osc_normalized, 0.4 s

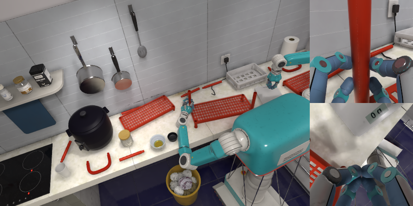R 323 -286 210, 1 1 -100, -97 26 0, 4, tips 0 -9 124, 9 0 123, 0 9 124, -9 0 124. L 577 218 131, 69 -72 3, -53 -49 69, 25, tips 0 19 122, 20 0 122, 0 -19 121, -19 0 122. Base. Camera -456 733 1297, 70 -17 -70, -39 -91 -17

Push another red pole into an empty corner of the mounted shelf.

[0.010, 0.002, -0.002, 0.000, 0.000, 0.000, 0.96, 0.000, 0.000, 0.000, 0.000, 0.000, 0.000, 0.000, -0.006, -0.002, 0.000, 0.000, 0.000, 0.006, 0.000, 0.024, 0.009, 0.015, -0.001, 0.85, -0.006, -0.169, -0.113, -0.219, 0.006, -0.162, -0.031, 0.237, -0.200, 0.206, 0.006, -0.137, 0.000, 0.000, 0.000]
